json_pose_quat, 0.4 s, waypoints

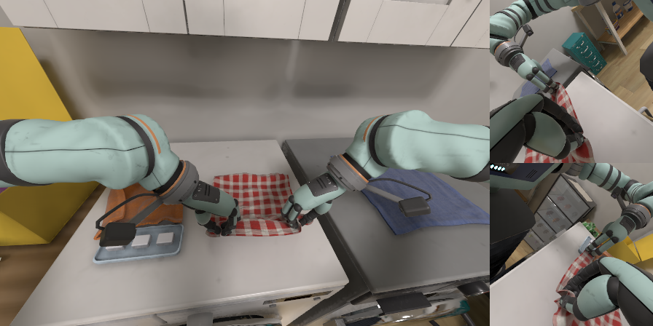R 403 -157 182, 0 0 -100, 1 100 0, 0, tips 13 37 102, 17 50 104, 4 48 104. L 405 1 184, 0 0 -100, 0 100 0, 0, tips 14 -36 102, 18 -48 105, 4 -47 104. Base. Head -8 22. Camera 245 -13 474, 76 -13 -63, -13 -99 4
{"right": {"position": [0.403, -0.157, 0.182], "rotation": [0.001, -0.003, -1.000, 0.002], "gripper": 0.000, "thumb": [0.013, 0.037, 0.102], "index": [0.017, 0.050, 0.104], "middle": [0.004, 0.048, 0.104]}, "left": {"position": [0.405, 0.001, 0.184], "rotation": [0.001, 0.000, -1.000, -0.001], "gripper": 0.000, "thumb": [0.014, -0.036, 0.102], "index": [0.018, -0.048, 0.105], "middle": [0.004, -0.047, 0.104]}, "base": [0.000, 0.000, 0.000], "head": [-0.139, 0.385]}

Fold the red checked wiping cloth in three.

{"right": {"position": [0.379, -0.157, 0.166], "rotation": [0.003, -0.003, -1.000, 0.003], "thumb": [0.015, 0.045, 0.099], "index": [0.017, 0.043, 0.102], "middle": [0.004, 0.046, 0.103]}, "left": {"position": [0.380, 0.001, 0.166], "thumb": [0.015, -0.044, 0.099], "index": [0.017, -0.038, 0.101], "middle": [0.004, -0.044, 0.103]}, "base": [0.000, 0.000, -0.001]}
